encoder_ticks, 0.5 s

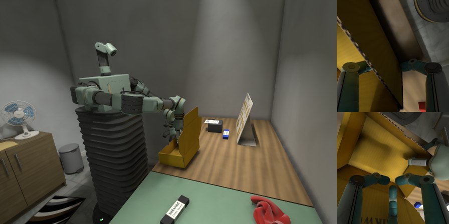R joints 85 10 -100 81 114 -82 8, 525 37 124, 0 17 -99, 8 98 17, 14, tips 0 -16 132, 12 7 132, -12 7 132. L joints 44 33 -68 111 75 -111 102, 460 141 14, 25 -1 -97, -97 2 -25, 31, tips 0 24 132, 23 -13 133, -18 -10 129. Torso joints 408. Base. Camera 836 -792 561, -41 87 -28, 91 41 -7
3019,2162,908,2966,3340,1115,2144,14,0,-16,132,12,7,132,-12,7,132,2546,2422,1276,3317,2902,783,3212,31,0,24,132,23,-13,133,-18,-10,129,408,0,0,2048

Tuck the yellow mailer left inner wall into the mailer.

3000,2051,939,2846,3352,1038,1885,14,0,-15,133,13,7,133,-13,8,132,2545,2423,1276,3318,2899,785,3211,16,0,16,128,10,-6,126,-5,-3,120,408,0,0,2048
